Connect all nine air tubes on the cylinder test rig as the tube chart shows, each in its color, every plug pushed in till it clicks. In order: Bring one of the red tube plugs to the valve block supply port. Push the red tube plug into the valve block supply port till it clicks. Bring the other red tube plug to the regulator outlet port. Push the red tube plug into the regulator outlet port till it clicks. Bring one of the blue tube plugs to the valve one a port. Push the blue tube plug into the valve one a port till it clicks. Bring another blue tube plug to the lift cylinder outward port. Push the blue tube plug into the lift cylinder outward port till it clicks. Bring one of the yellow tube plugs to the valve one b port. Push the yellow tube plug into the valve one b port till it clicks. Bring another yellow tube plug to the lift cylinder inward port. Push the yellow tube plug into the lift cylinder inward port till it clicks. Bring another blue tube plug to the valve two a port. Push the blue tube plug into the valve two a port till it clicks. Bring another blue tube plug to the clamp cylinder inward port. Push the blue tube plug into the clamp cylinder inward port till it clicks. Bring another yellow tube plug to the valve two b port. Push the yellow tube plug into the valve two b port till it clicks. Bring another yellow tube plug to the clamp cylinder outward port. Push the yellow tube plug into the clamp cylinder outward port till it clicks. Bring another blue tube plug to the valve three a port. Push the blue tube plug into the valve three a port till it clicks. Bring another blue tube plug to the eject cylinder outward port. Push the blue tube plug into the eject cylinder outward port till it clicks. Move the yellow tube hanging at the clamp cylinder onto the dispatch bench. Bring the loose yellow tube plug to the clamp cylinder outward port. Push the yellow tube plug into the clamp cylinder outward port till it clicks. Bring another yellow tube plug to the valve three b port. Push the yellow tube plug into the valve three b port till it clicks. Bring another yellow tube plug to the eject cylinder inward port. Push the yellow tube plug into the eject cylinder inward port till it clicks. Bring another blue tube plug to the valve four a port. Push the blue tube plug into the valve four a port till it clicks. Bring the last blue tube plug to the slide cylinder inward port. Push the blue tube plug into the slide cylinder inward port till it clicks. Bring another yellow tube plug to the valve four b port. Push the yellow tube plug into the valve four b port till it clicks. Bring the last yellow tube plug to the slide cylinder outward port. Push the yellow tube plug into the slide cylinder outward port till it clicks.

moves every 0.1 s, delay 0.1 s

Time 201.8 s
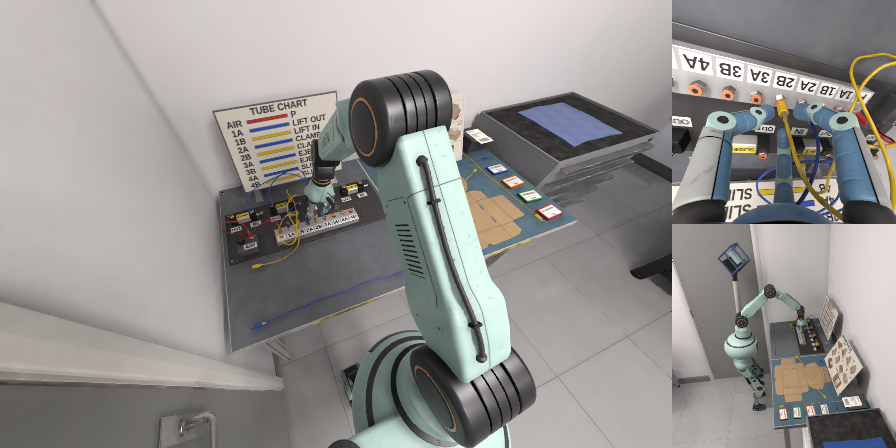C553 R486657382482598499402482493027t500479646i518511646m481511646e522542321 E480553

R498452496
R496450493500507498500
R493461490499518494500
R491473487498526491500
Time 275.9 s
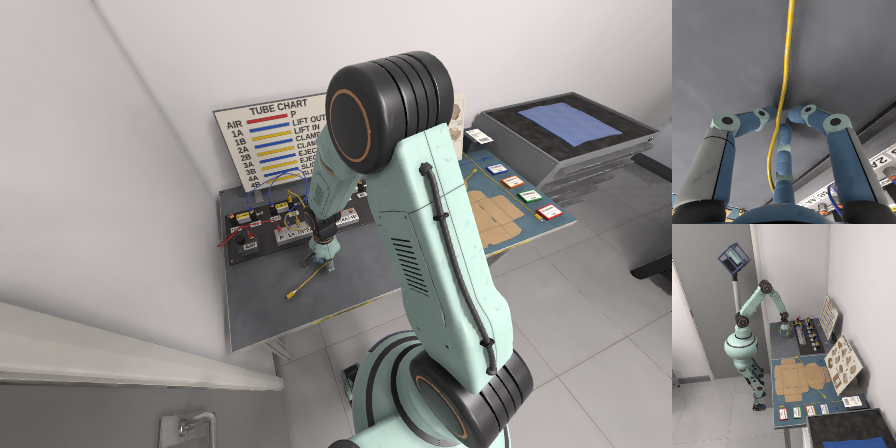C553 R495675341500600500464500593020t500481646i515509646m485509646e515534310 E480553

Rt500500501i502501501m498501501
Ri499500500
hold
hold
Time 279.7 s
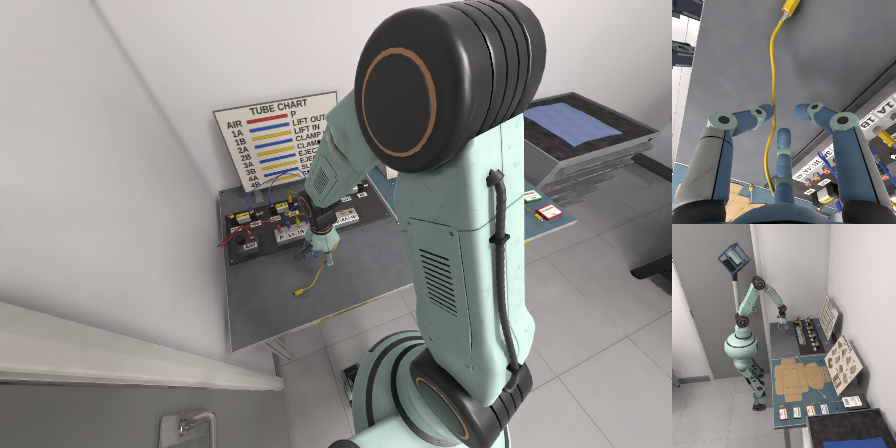C553 R494658337500600500464500593028t500478647i519511646m481511647e522523297 E480553

R495487498494512498500
R493483496491518497500
R492483493488522497500
R491485490485525499500
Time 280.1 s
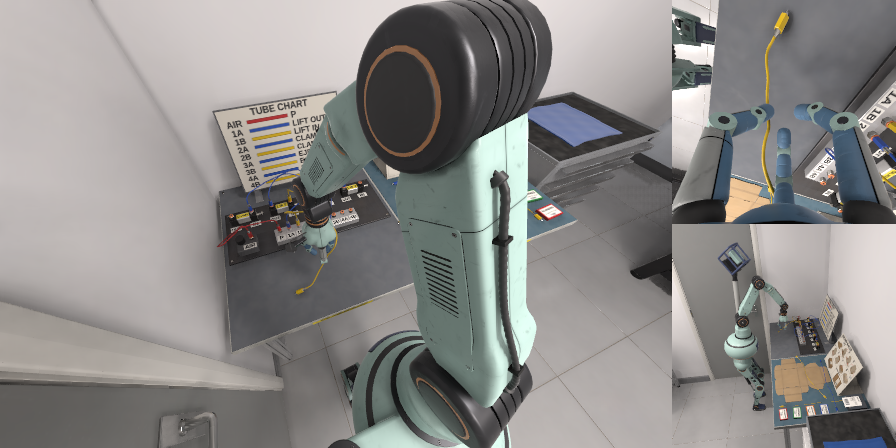C553 R492652335502599490483511598028t500478647i519511646m481511647e522523297 E480553

R491488488484527500500
R492491487485527501500
R493494486485527503500
R493498485485527505500
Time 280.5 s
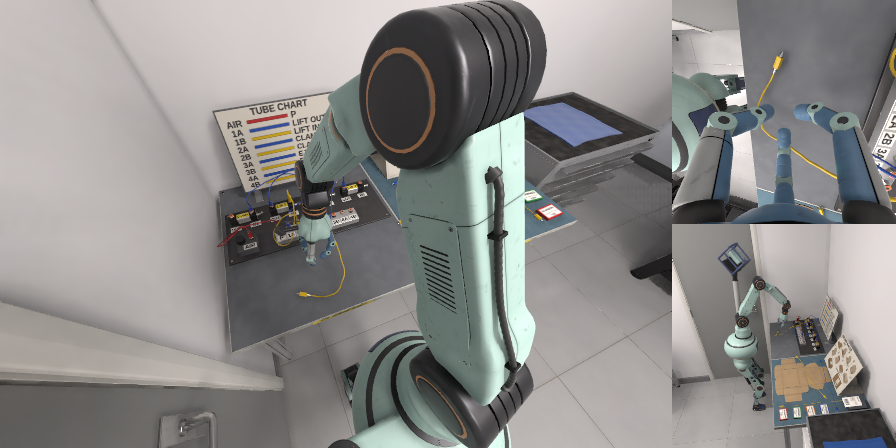C553 R488647329493595469522532592028t500478647i519511646m481511647e523524299 E480553

R494502485485527506500
R495505485486527507500
R496508485487527509500
R497512485488527510500
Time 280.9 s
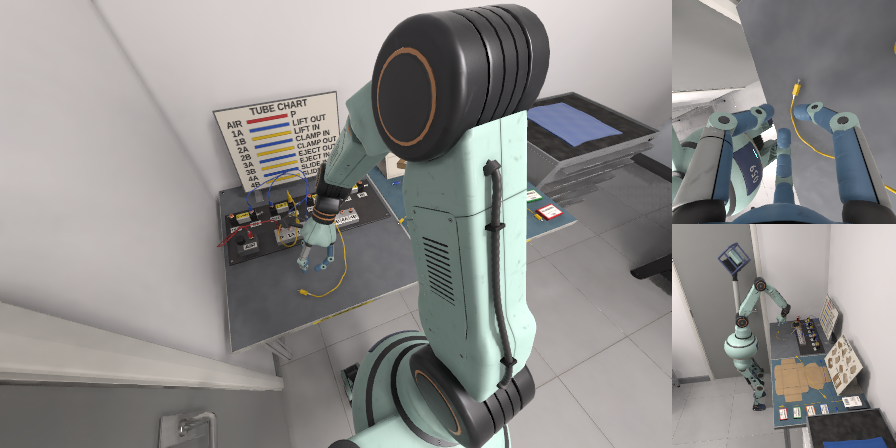C553 R484648322469585458551553568028t500478647i519511646m481511647e526525302 E480553

R497516486489526511500
R498518488492523511500
R499519490494521509500
R500517492496515507500
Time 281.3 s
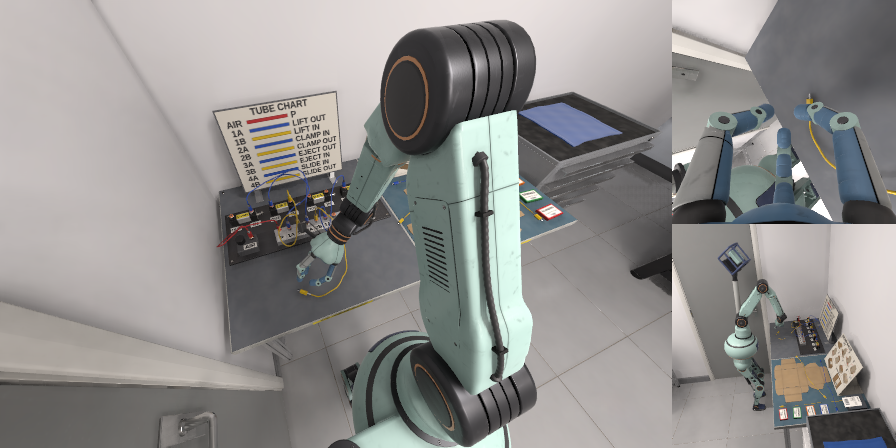C553 R482654317441572463561570538028t500478647i519511646m481511647e529528309 E480553

R501514495498508504500
R500508498499504502500
R500503499
hold
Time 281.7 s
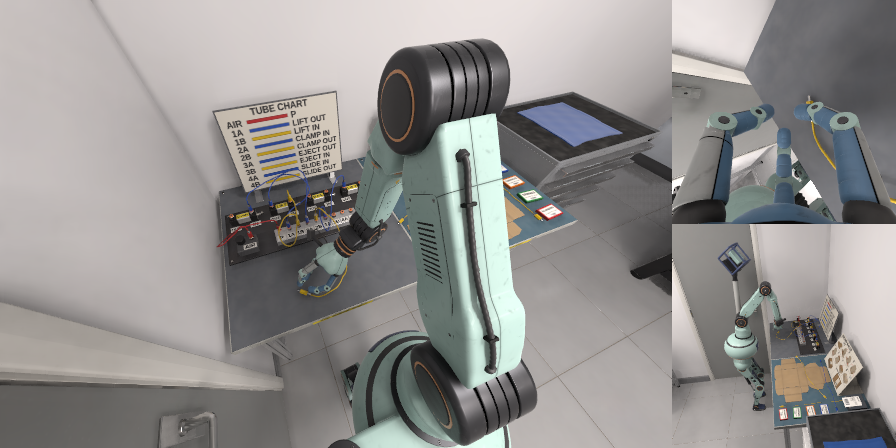C553 R482659315433567468561574529028t500478647i519511646m481511647e529533314 E480553

R500501500
hold
R500500500
hold
hold
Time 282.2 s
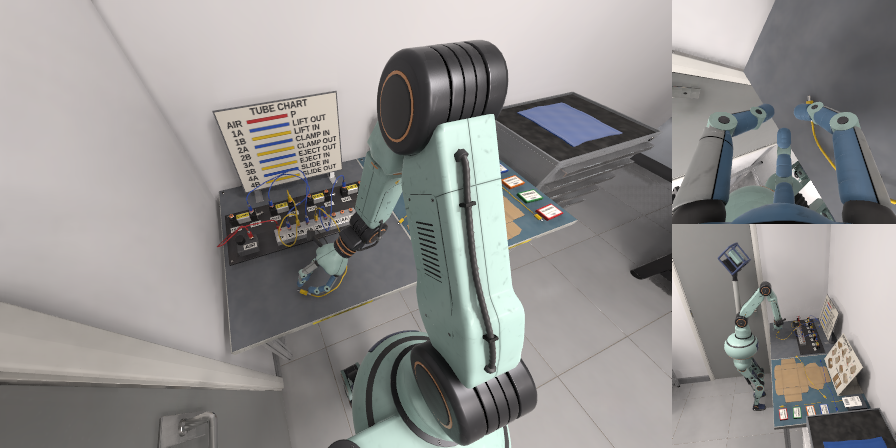C553 R482659315433567468561574529028t500478647i519511646m481511647e529533315 E480553

B499500500
B490499499
B476499499
B464500498
B463500498
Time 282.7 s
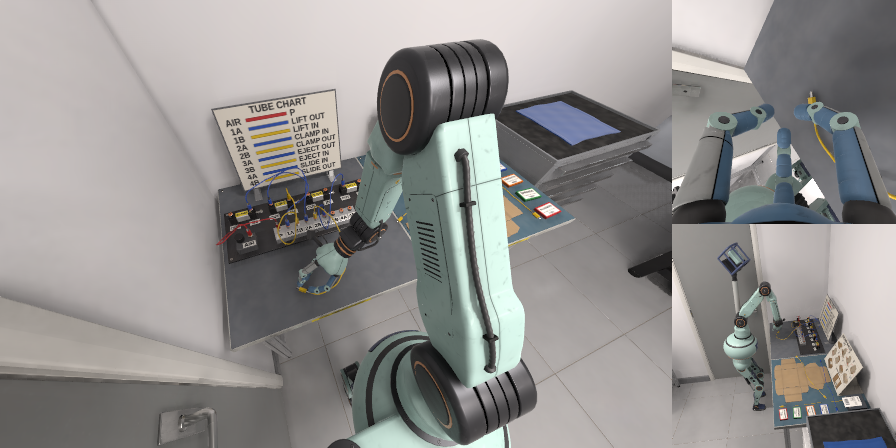C553 R482660314433567468561574529028t500478647i519511646m481511647e530533313 E480553

B472500498
hold
hold
hold
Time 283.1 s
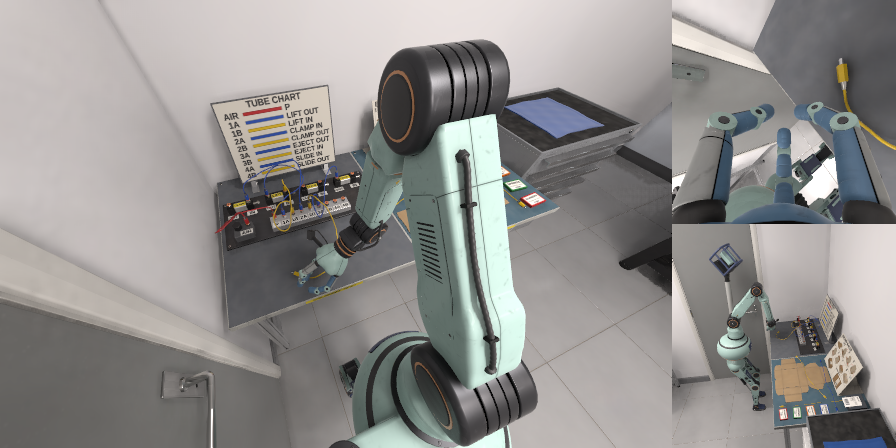C553 R481659316433567469561574529028t500478647i519511646m481511647e529533316 E480553

hold
hold
hold
hold
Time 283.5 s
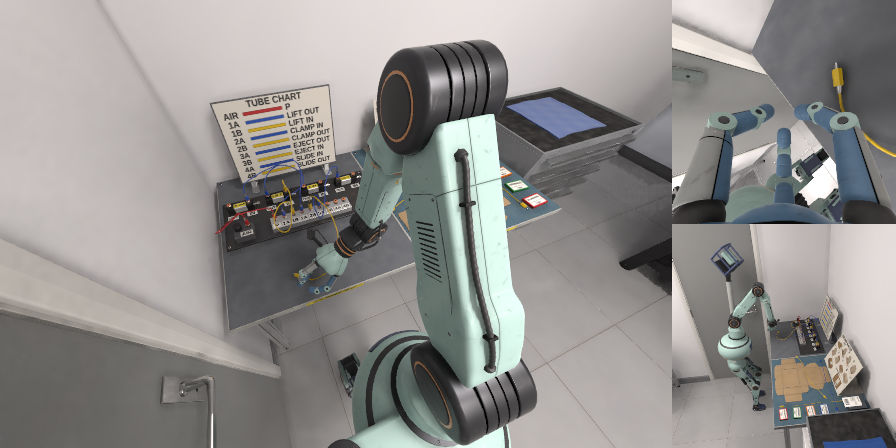C553 R482659315433567468561574529028t500478647i519511646m481511647e529533315 E480553

R495500508
R490501515500501500500
R488502517500506500500
R488504517500513500500
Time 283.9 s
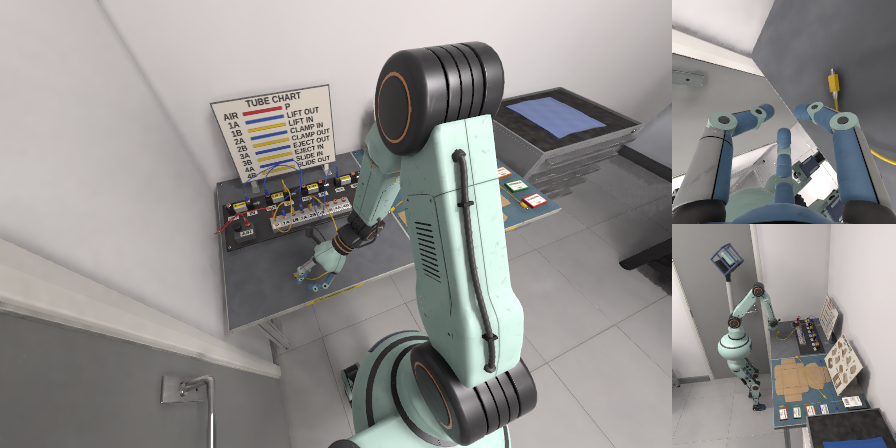C553 R480659318433567469561574529028t500478647i519511646m481511647e528534316 E480553

R490506515500516500500
R492507511500517500500
R494509508500517500500
R495510506501517500500
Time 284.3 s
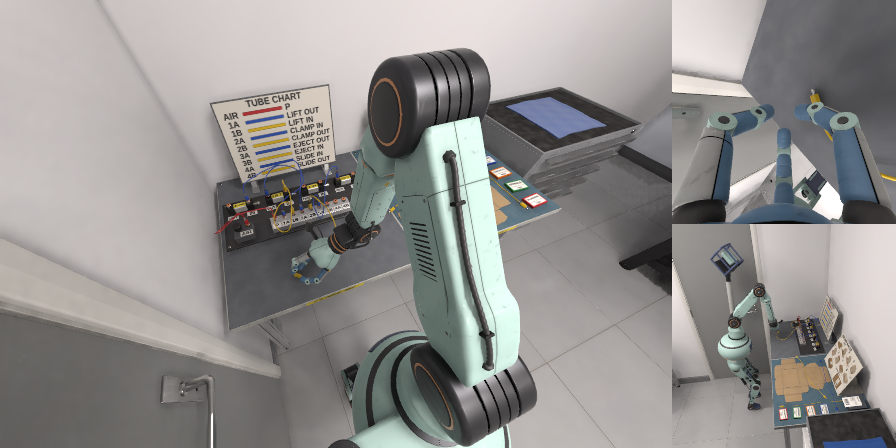C553 R475662325428567483566574515028t500478647i519511646m481511647e527535317 E480553

R496511505501518500500
R497512503500517500500
R498514502500516500500
R499515501501515500500
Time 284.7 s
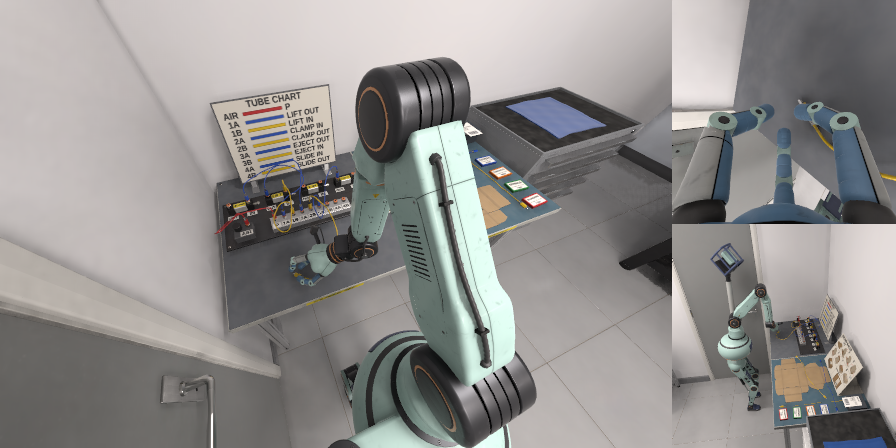C553 R473666328426567502567574498028t500478647i519511646m481511647e523538318 E480553

R500515500501510500500
R501515500
R500512500500501500500
R500509500
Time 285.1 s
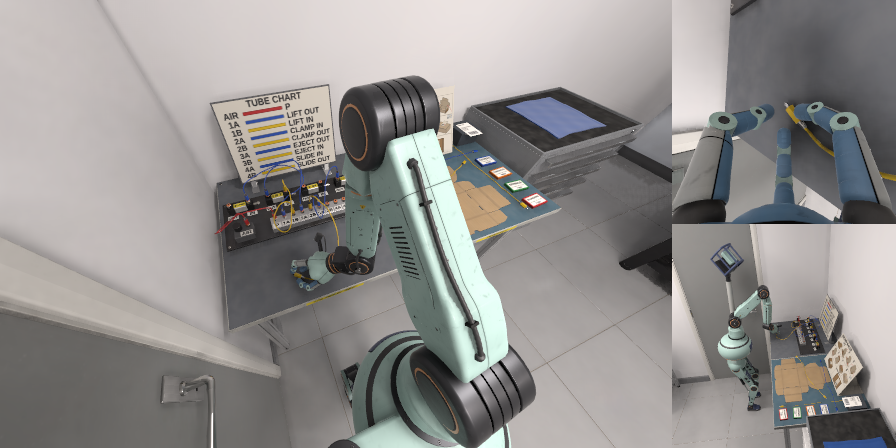C553 R473673329427567513566574488028t500478647i519511646m481511647e518544322 E480553

R500506500
R500505500
hold
Ri500501501
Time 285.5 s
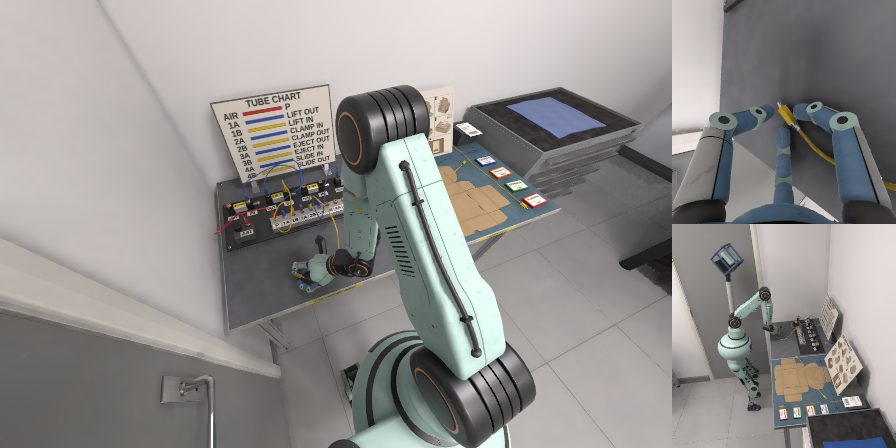C553 R473676329427567513566574488027t500478647i519510646m481509646e517548324 E480553

Ri500502501
Rm501503500
Rt500507500i496500501m506500501
R498502500t500505498i497500499m504500499
Rt500515493i483492491m518492491
R499502501t500524486i469484479m531484478
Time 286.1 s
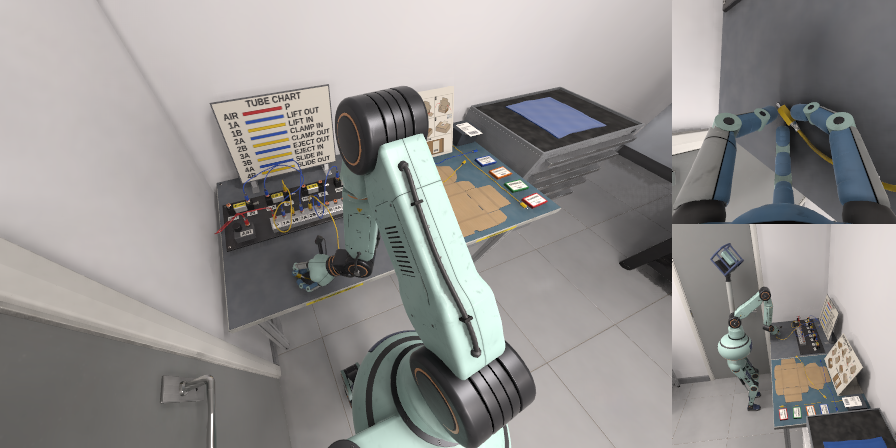C553 R473676329427567513566574488018t500484646i516508645m485507646e517548324 E480553

Rt500529481i465481470m535481469
R500500501t500520486m532485472
hold
R500500501
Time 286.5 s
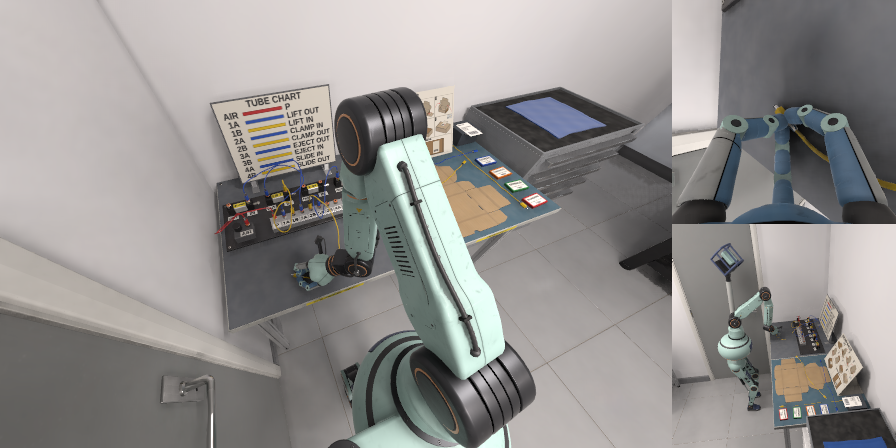C553 R473677329427567513566574488000t500497640i510503643m490503643e517548324 E480553

hold
R500498500
R500494500
R500489500
R500485500
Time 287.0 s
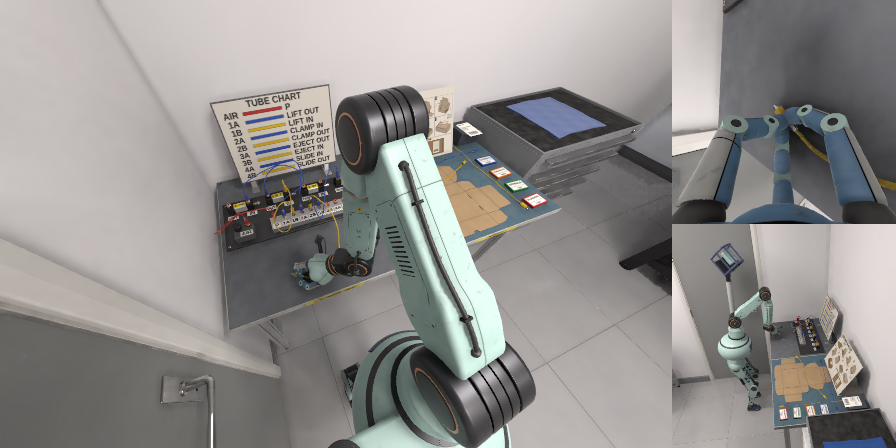C553 R473676329427567513566574488000t500497640i510503643m490502643e518547324 E480553

R500484500
R500485500
R500491500
R500496500
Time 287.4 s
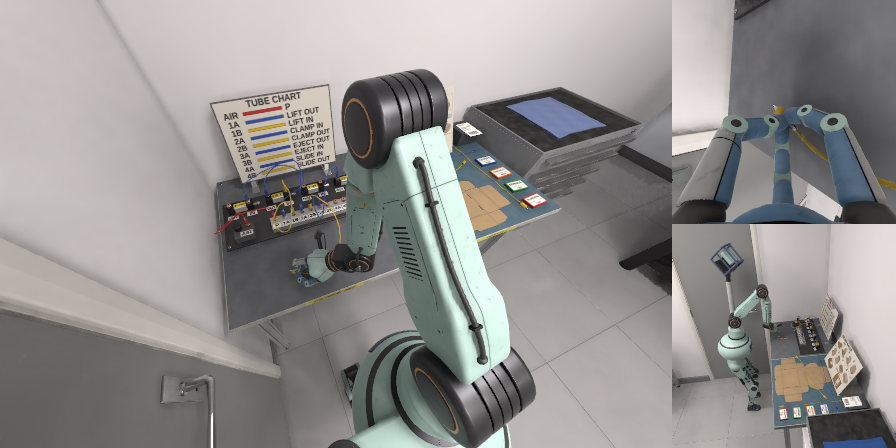C553 R473669329427567513566574488000t500497640i510503643m490502643e520540319 E480553

hold
hold
hold
hold
B507500500
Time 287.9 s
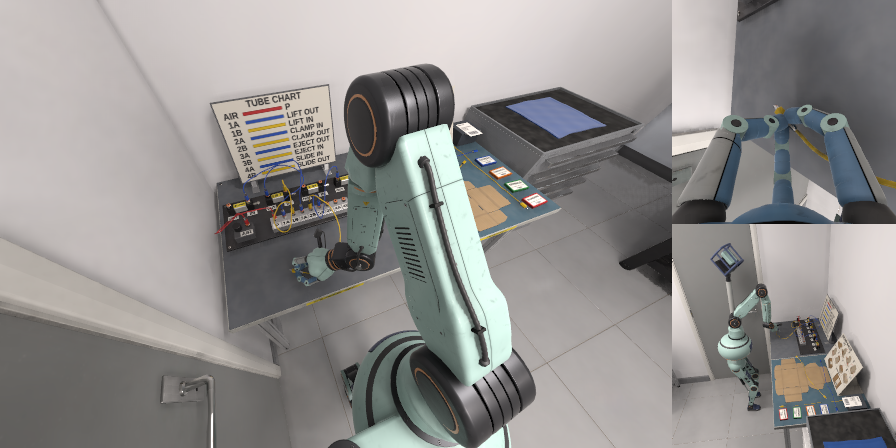C553 R473668329427567513566574488000t500497640i510503643m490503643e520540318 E480553

B520500500
B532501500
R498502504 B536501500
B528501500
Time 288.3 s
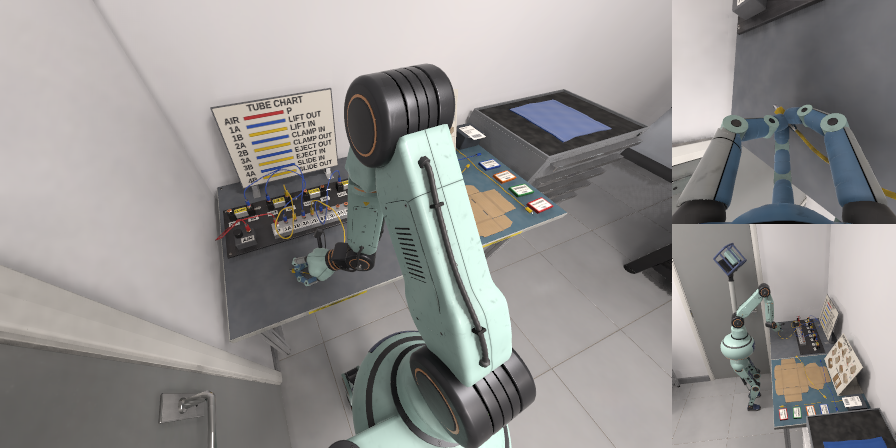C553 R473668329427567513566574488000t500497640i510503643m490503643e521539316 E480553

hold
hold
hold
hold
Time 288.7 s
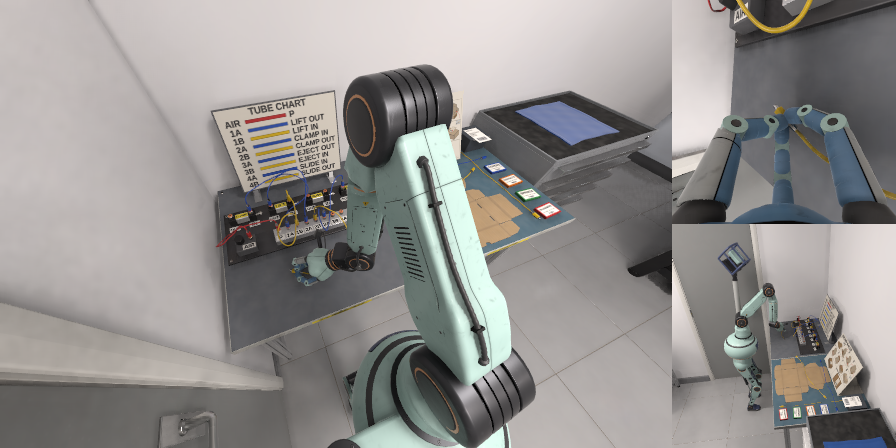C553 R473668329427567513566574488000t500497640i510503643m490503643e520540319 E480553

hold
hold
hold
hold
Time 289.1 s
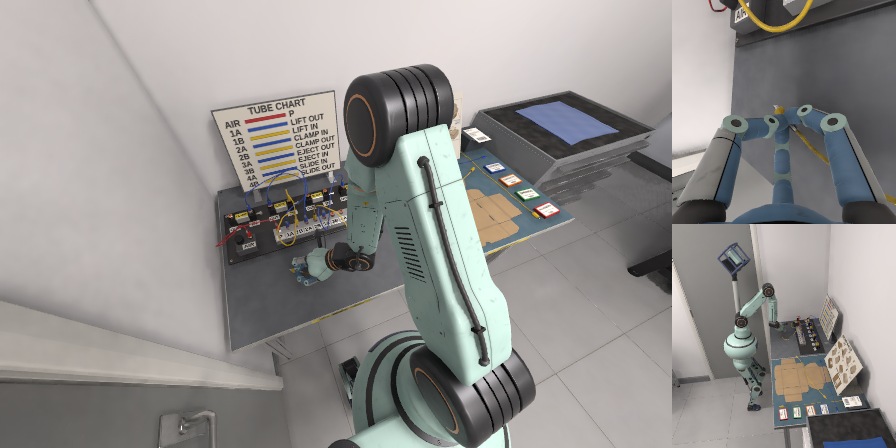C553 R473668329427567513566574488000t500497640i510503643m490503643e520540318 E480553

hold
R500498501
R499487501500498500500
R498476501500494500500
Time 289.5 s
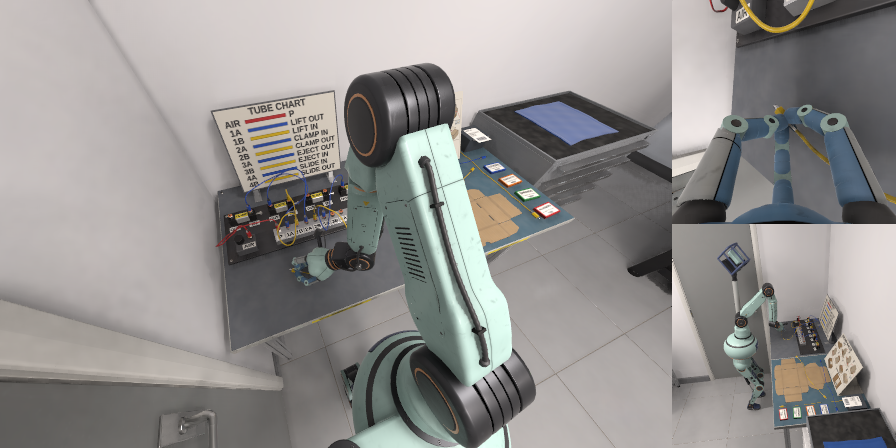C553 R473667329427567513566574488000t500497640i510503643m490503643e520539318 E480553

R495469504500485500500
R493466507500476500500
R491468510500471500500
R489471512500469500500
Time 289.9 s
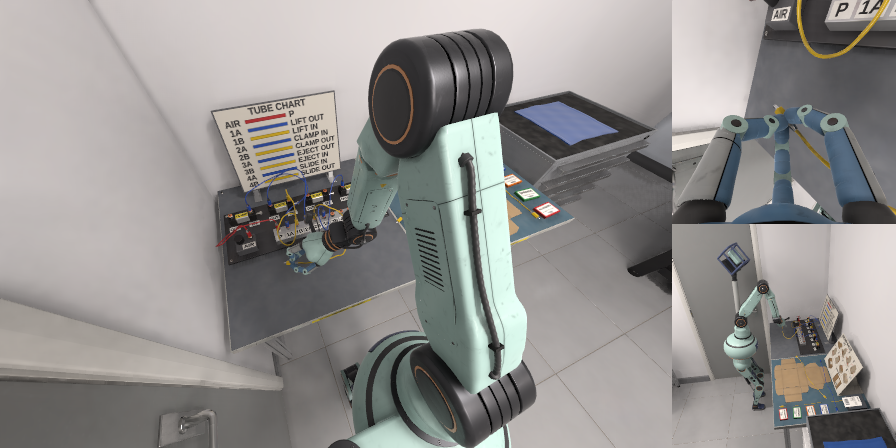C553 R470654331426567494567574506000t500497640i510503643m490503643e526530310 E480553

R487474513500469500500
R485475514499468500500
R484479514499469500500
R483481514500468500500
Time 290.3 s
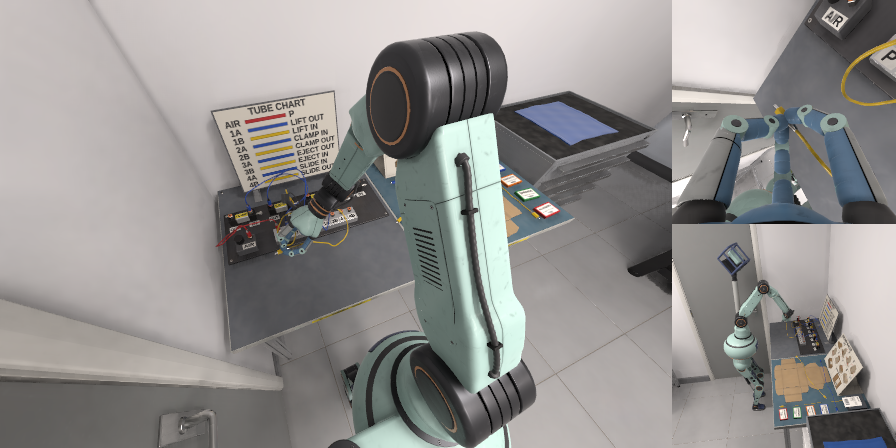C553 R465642336437567461557574536000t500497639i510503643m490503643e526531311 E480553

R482483514500469500500
R481484514500469500500
R481486514501470499500
R480487514502469499500
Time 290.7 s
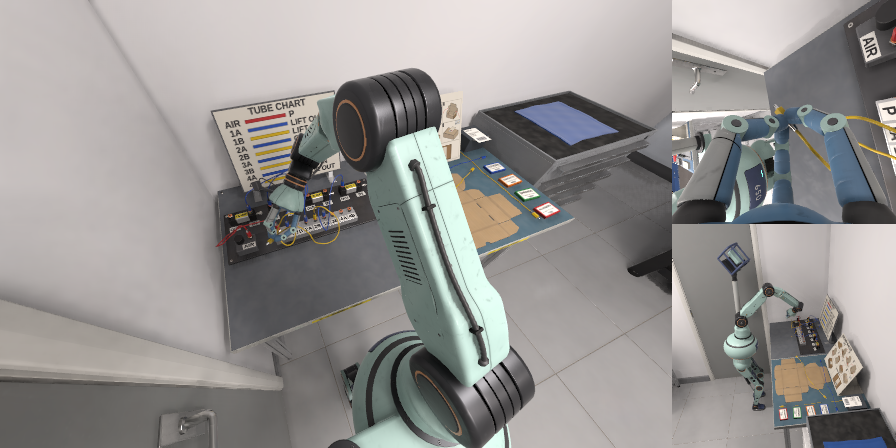C553 R458635341462568438536573558000t500497639i510503643m490503643e517540317 E480553

R479488513505469499500
R479490512508471499500
R479491512511471499500
R480492512512472500500
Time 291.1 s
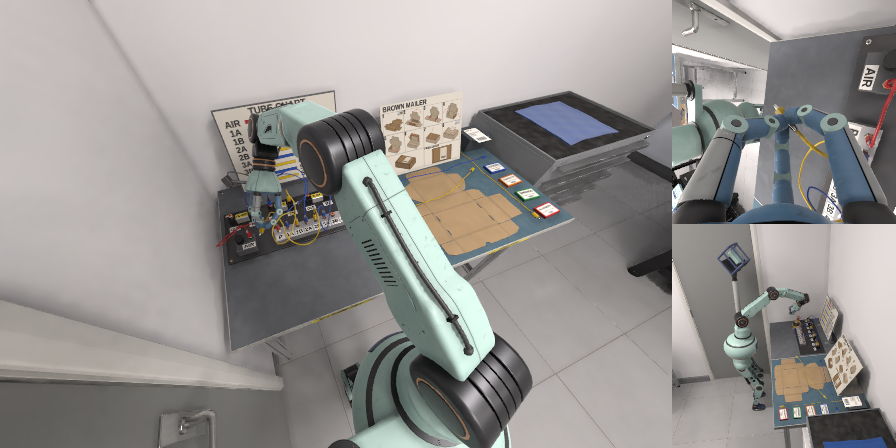C553 R451630347494575434507566575000t500497639i510503643m490503643e504554322 E480553

R480493512512472502500
R480494512513471503500
R481495512513472504500
R481496512513472506500
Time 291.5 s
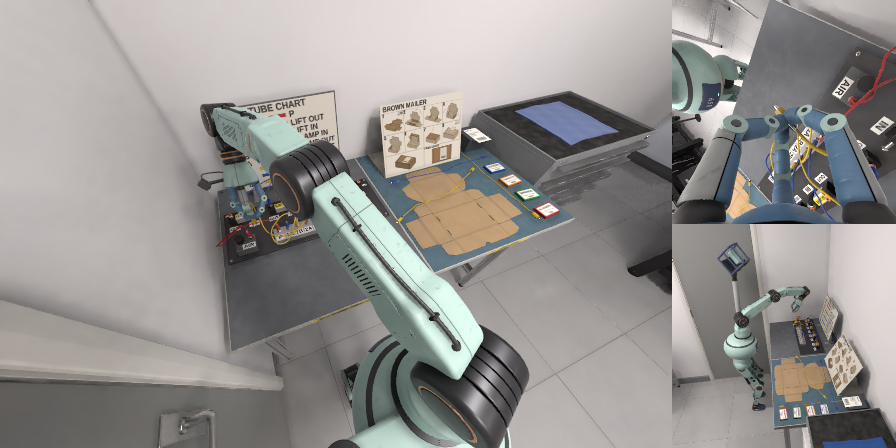C553 R443627354517586452472551581000t500497639i510503643m490503643e492566320 E480553

R481497513513473508500
R481498514513473509500
R482499514513474511500
R482500515512474513500
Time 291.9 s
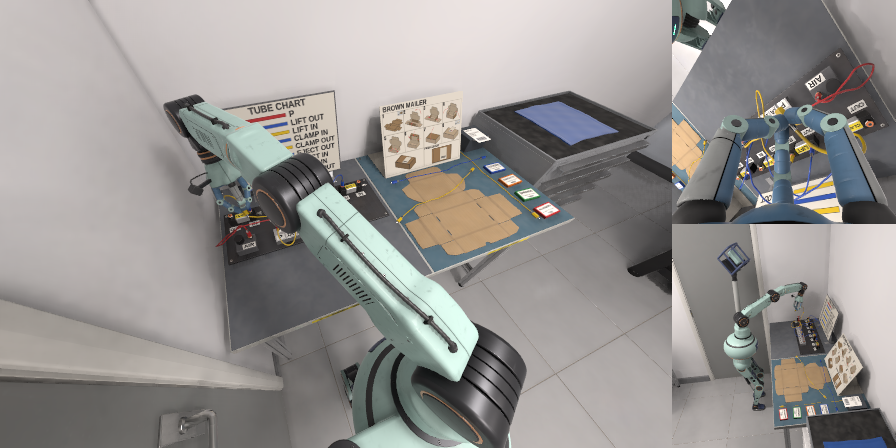C553 R435626360520595477436530570000t500497639i510503643m490503643e486569316 E480553

R481501516511475515500
R480503518511477518500
R477507520513485522500
R475511522513493526500
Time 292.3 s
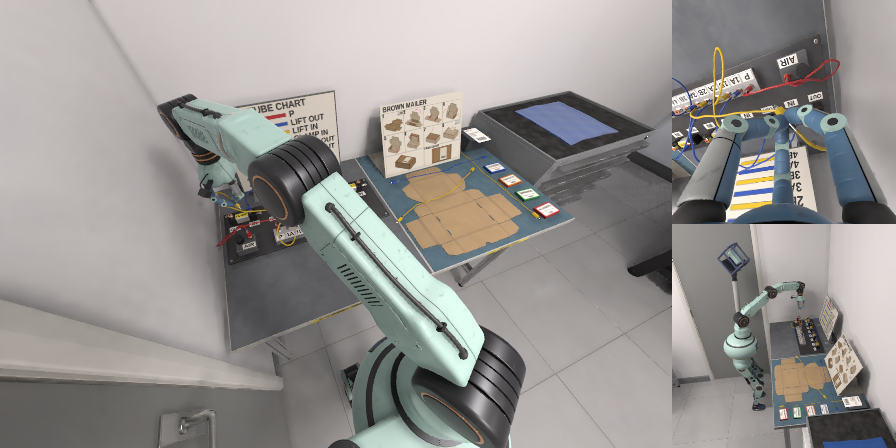C553 R426628368502600499411502546000t500498639i510503643m490503643e488559311 E480553

R473516523513498528500
R474520522513500529500
R478523519512501528500
R481526516511501527500
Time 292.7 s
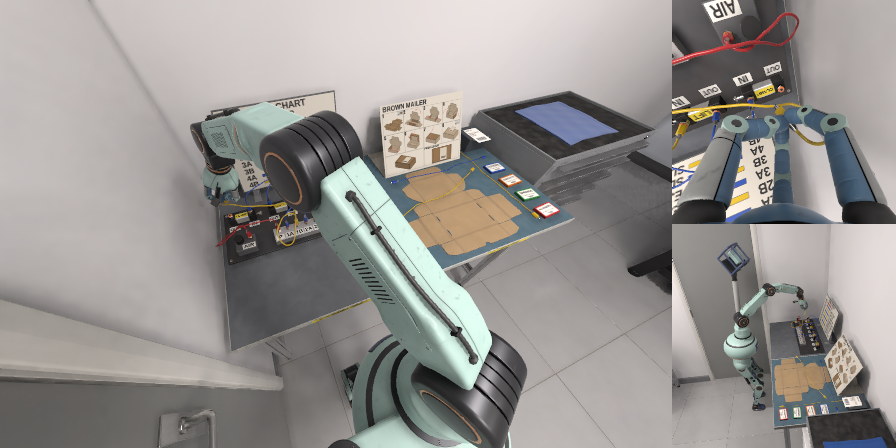C553 R414635378463591517417459538000t500498639i510503643m490503643e494550310 E480553

R487525513509501522500
R494522510507501515500
R496521506505501512500
R497520505504502509500
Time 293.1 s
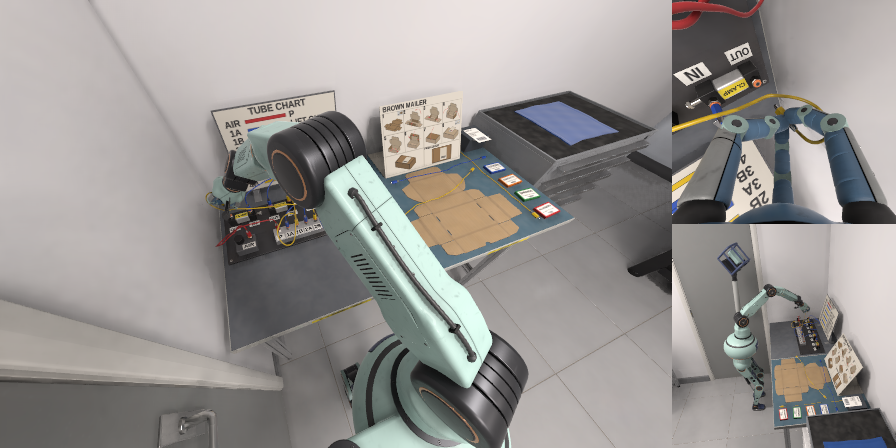C553 R408645383440575528432434531000t500498639i510503643m490503643e496551313 E480553

R499520505
R500518503501500502500
R499511501
hold
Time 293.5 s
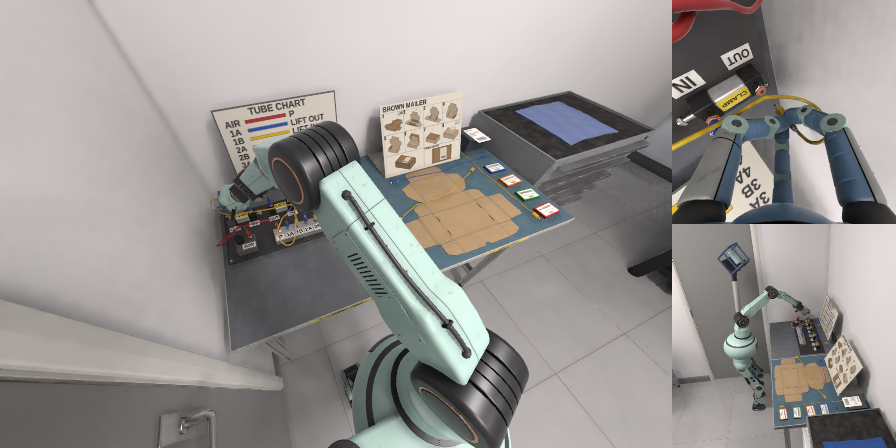C553 R407652385435570531437428530000t500498639i510503643m490503643e495556315 E480553

R500500500
R500500500
hold
Rt500515489
R500500500
hold
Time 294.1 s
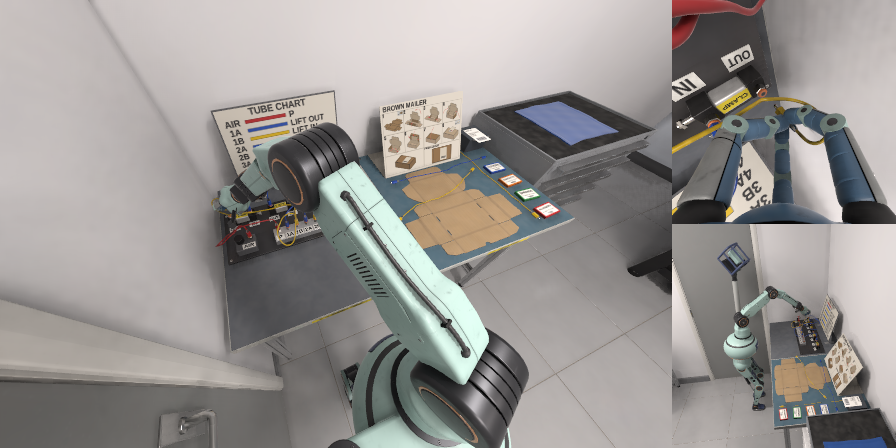C553 R407653385435570531437428530000t500498639i510503643m490502643e494557316 E480553

hold
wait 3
R500507501
R500514501
R500514501500500499500
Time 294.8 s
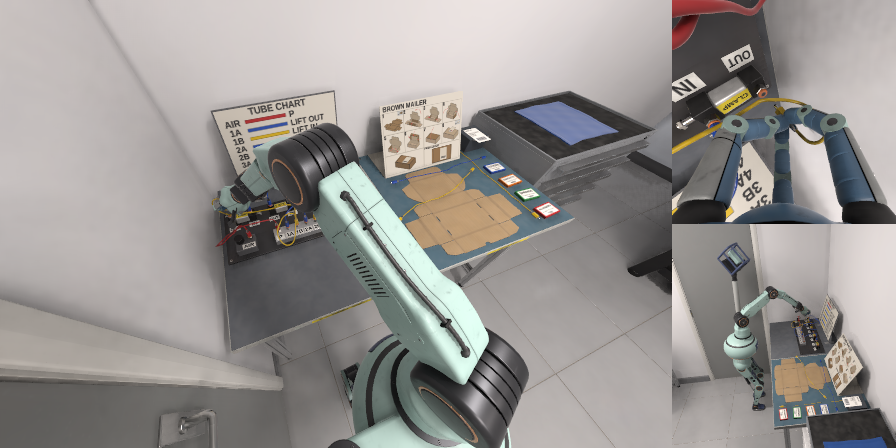C553 R407654385435570531437428530000t500498639i510503643m491502643e494557316 E480553

R500509501
R500507500
R500508500
R500508500
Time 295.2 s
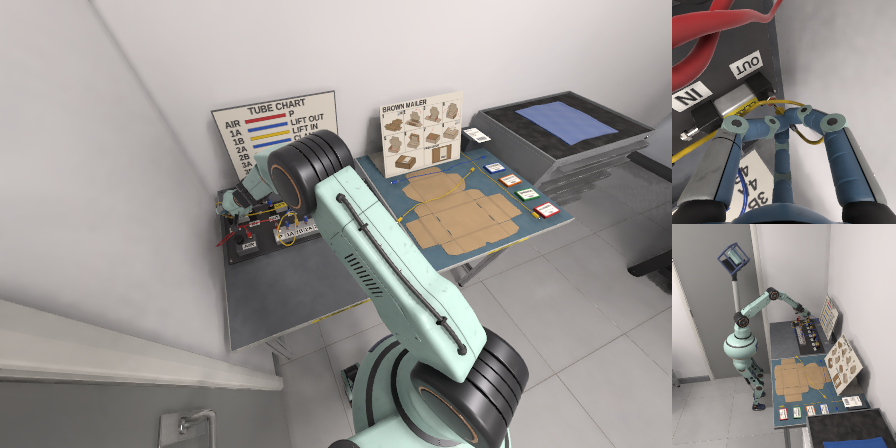C553 R407659386436570531436429530000t500498639i510503643m491502643e493560317 E480553

R500507500
hold
hold
R500504500
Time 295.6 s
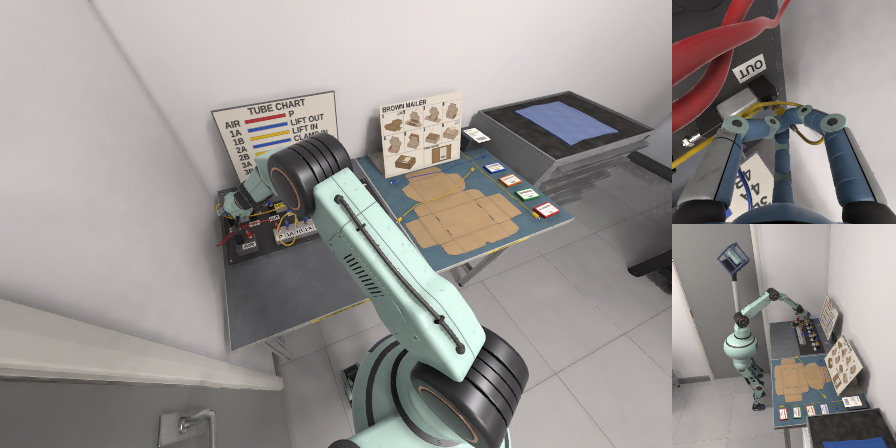C553 R407660386436570531437428530000t500499639i510503643m490503643e492562318 E480553

hold
hold
R501502499
R502501499
hold
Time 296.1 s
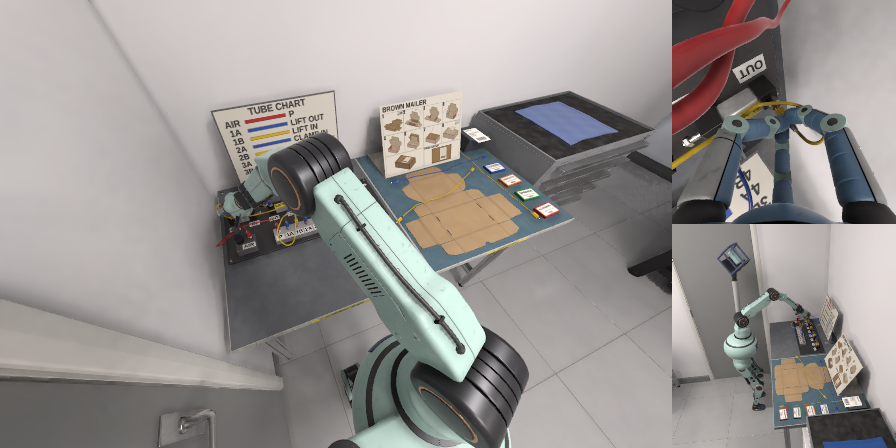C553 R407660386436570531437428530000t500498639i510503644m490503643e492561318 E480553

R501501499m532485470
hold
hold
R499501500
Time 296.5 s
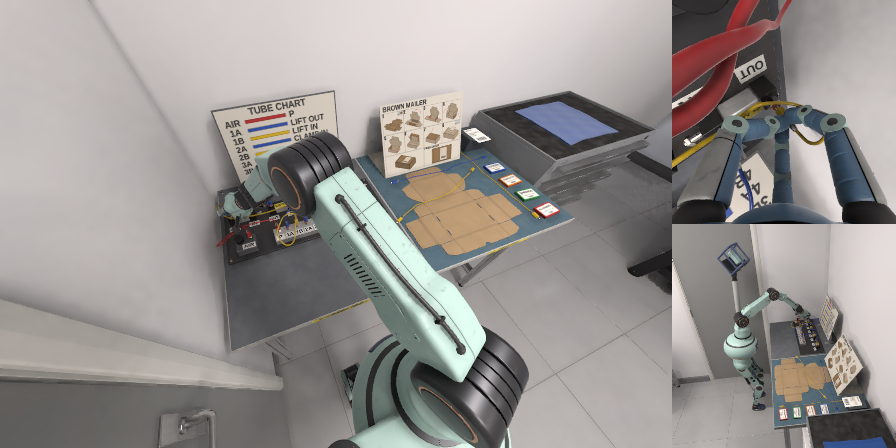C553 R407660385436570531437429530000t500498639i510503644m490502643e493561318 E480553

R497501501
hold
hold
R499501501
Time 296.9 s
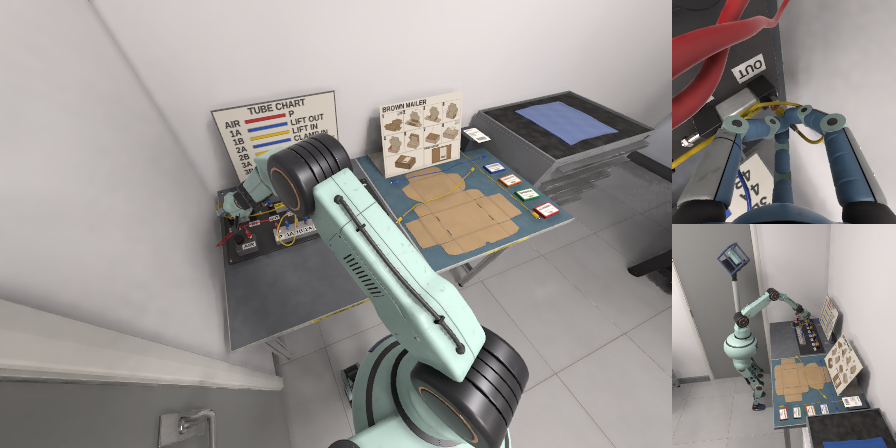C553 R406660386436570531436429530000t500499638i510503644m490503644e492562318 E480553

hold
hold
R500501500
R501501499
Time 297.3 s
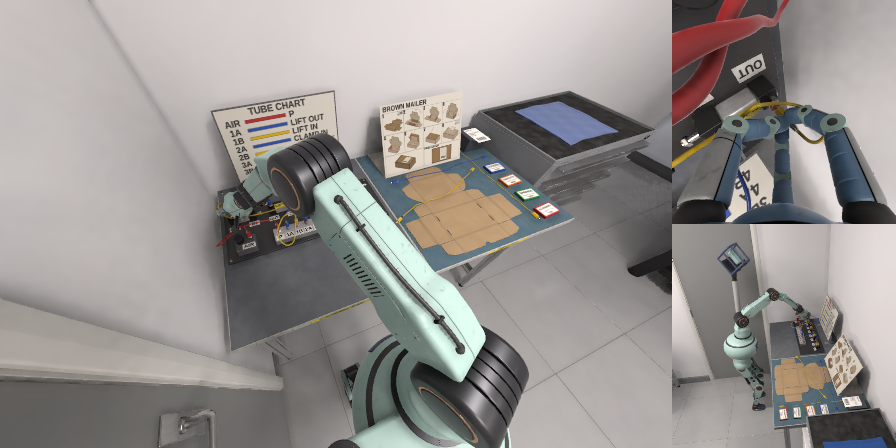C553 R406660386436570531436429530000t500499638i510503644m490503644e492562318 E480553

R501503499
R500504500
hold
hold
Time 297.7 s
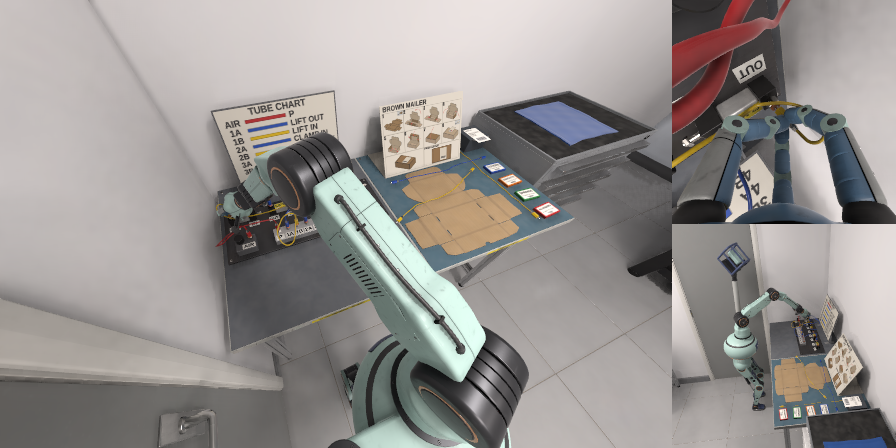C553 R407661386436570531437429530000t500499639i510503644m490503644e492562318 E480553

hold
R501502499
R502501499
hold
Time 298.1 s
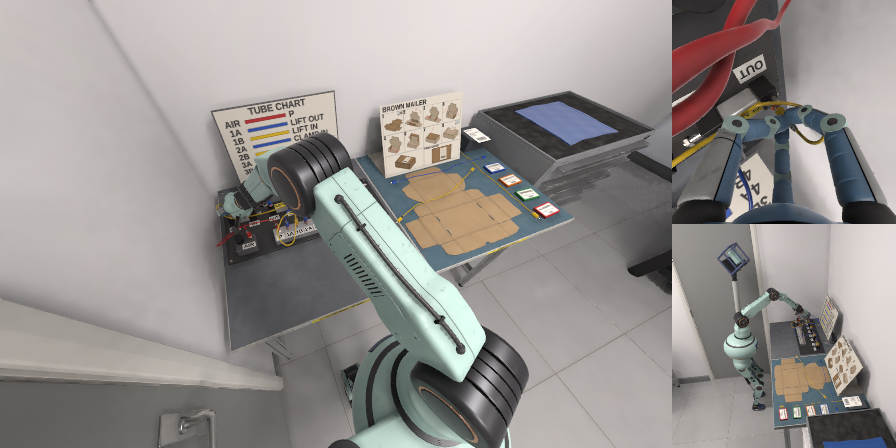C553 R407660385436570531437429530000t500498639i510503644m490503644e493561318 E480553

hold
hold
R499501500
R497501501
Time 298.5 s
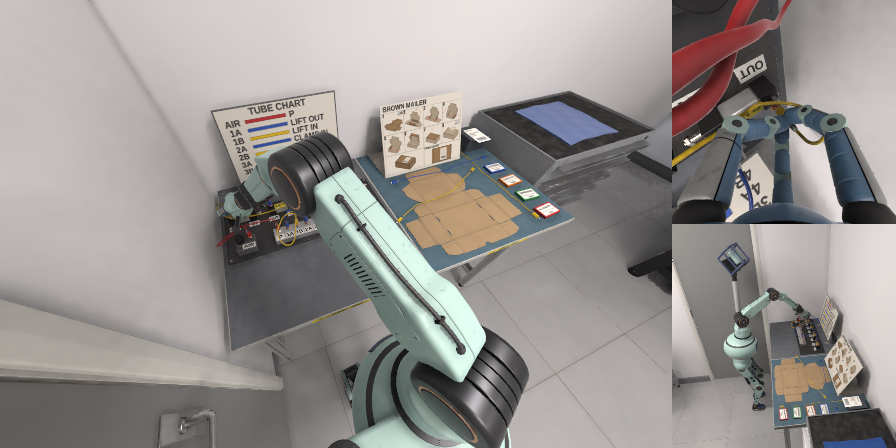C553 R407660385436570531437429530000t500498639i510503644m490503644e493561318 E480553

R497501501
hold
hold
R500501500
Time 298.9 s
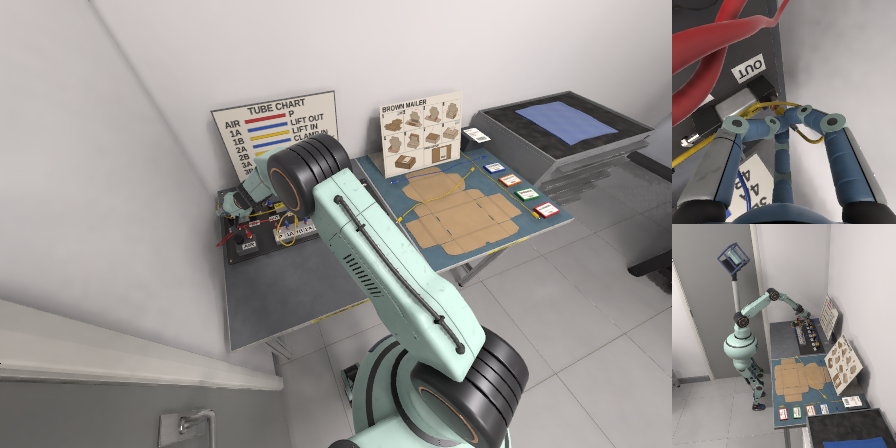C553 R406660386436570531436429530000t500499638i510503644m490503644e492562318 E480553

R501501500
R501503500
R500504500
hold
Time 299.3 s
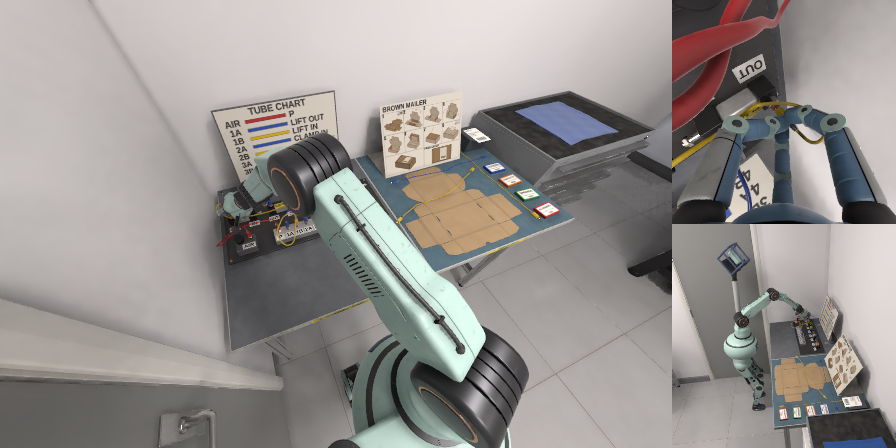C553 R407661386436570531437429530000t500499638i510503644m490503644e492562318 E480553

hold
R500502500t500512492i471486474m529486474
R500501499499500499500t500499500i484493489m516493489
R499500499498500496500t500485506i501504500m499504500
